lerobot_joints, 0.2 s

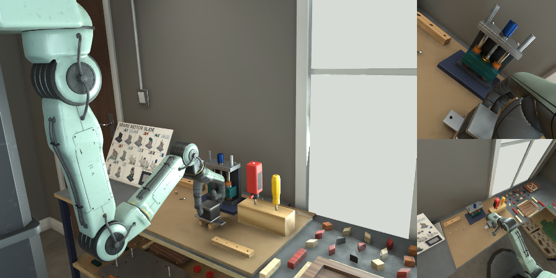R joints -6 -1 122 0 -84 -1, 540 72 91, 0 0 -100, 99 12 0, 71, tips 19 11 149, 31 101 150, 8 102 150, -13 48 80. Torso joints 673. Base. Camera -233 -786 641, 66 71 -26, 72 -69 -6
{"j1.pos": -6.3, "j2.pos": -1.0, "j3.pos": 121.7, "j4.pos": 0.4, "j5.pos": -83.9, "j6.pos": -0.7, "grip.pos": 62, "thumb_x.pos": 19.4, "thumb_y.pos": 11.1, "thumb_z.pos": 148.6, "index_x.pos": 30.5, "index_y.pos": 101.5, "index_z.pos": 150.1, "middle_x.pos": 7.9, "middle_y.pos": 101.6, "middle_z.pos": 150.0, "ring_x.pos": -13.5, "ring_y.pos": 48.4, "ring_z.pos": 80.0, "t1.pos": 672.6, "forward.pos": 0.0, "left.pos": 0.0, "turn_left.pos": 0.0}

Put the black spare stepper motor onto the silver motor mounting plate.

{"j1.pos": -6.3, "j2.pos": -1.6, "j3.pos": 120.8, "j4.pos": 0.4, "j5.pos": -82.3, "j6.pos": -0.6, "grip.pos": 62, "thumb_x.pos": 19.4, "thumb_y.pos": 10.8, "thumb_z.pos": 148.6, "index_x.pos": 31.2, "index_y.pos": 101.2, "index_z.pos": 150.2, "middle_x.pos": 7.9, "middle_y.pos": 102.0, "middle_z.pos": 150.0, "ring_x.pos": -13.5, "ring_y.pos": 48.4, "ring_z.pos": 79.4, "t1.pos": 672.6, "forward.pos": 0.0, "left.pos": 0.0, "turn_left.pos": 0.0}
